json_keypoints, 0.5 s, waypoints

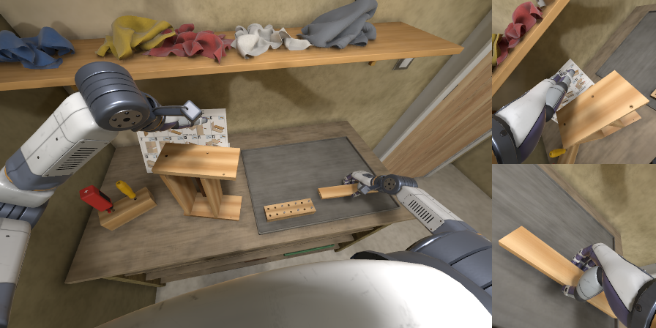R 402 -579 37, 0 0 -100, 100 -5 0, 43, tips 17 15 125, 21 73 125, 5 73 125, -12 73 122, -28 85 110. L 477 57 402, -3 1 -100, -93 37 3, 30, tips 56 -104 74, 26 -143 97, 5 -154 102, -18 -145 97, -40 -124 84. Base. Head -14 52. Camera 124 -19 741, 60 -15 -79, -24 -97 0
{"right": {"points": [401.9, -579.6, 156.6, 371.0, -577.8, 36.4, 433.8, -581.2, 36.7], "thumb": [16.8, 15.4, 124.5], "index": [21.2, 73.4, 125.3], "middle": [4.5, 73.2, 125.1], "ring": [-12.2, 72.7, 121.8], "little": [-27.5, 85.3, 110.1]}, "left": {"points": [480.5, 56.5, 521.9, 454.3, 66.4, 402.6, 500.4, 48.3, 401.3], "thumb": [55.7, -103.9, 74.3], "index": [26.4, -143.2, 96.8], "middle": [4.6, -153.6, 101.8], "ring": [-17.9, -145.1, 97.2], "little": [-39.8, -123.8, 84.4]}, "base": [0.0, 0.0, 0.000], "head": [-0.243, 0.908]}

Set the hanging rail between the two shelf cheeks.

{"right": {"points": [398.0, -519.3, 223.7, 395.2, -535.2, 102.4, 442.1, -528.9, 110.0], "thumb": [22.4, 74.4, 94.3], "index": [20.0, 37.5, 111.3], "middle": [4.9, 53.6, 118.1], "ring": [-11.5, 63.9, 119.9], "little": [-27.5, 84.4, 110.0]}, "left": {"points": [479.1, 57.1, 521.9, 452.9, 67.4, 402.6, 500.2, 49.0, 401.4], "thumb": [55.1, -103.6, 74.1], "index": [26.3, -143.3, 96.7], "middle": [4.5, -153.8, 101.6], "ring": [-18.1, -144.2, 98.0], "little": [-39.7, -124.2, 84.6]}, "base": [0.0, 0.2, 0.000], "head": [-0.241, 0.908]}
